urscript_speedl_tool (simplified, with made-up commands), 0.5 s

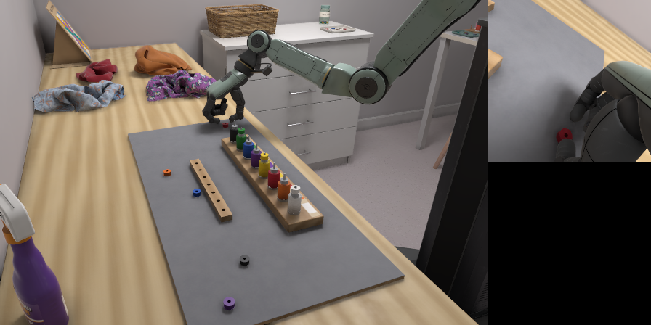R -61 493 1147, 1 100 -5, -96 -1 -28, 14, tips 23 33 129, 23 80 130, 8 52 89, -13 48 79. Camera 512, 0 48 88, 100 0 0

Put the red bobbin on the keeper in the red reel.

speedl(in_tool([-0.002, 0.000, 0.023, 0.00, 0.00, 0.00]), a=5)
rq_move(252)
set_thumb([0.000, 0.021, 0.000])
set_index([0.002, -0.019, 0.001])
set_middle([0.000, 0.000, 0.000])
set_ring([0.000, 0.000, 0.000])
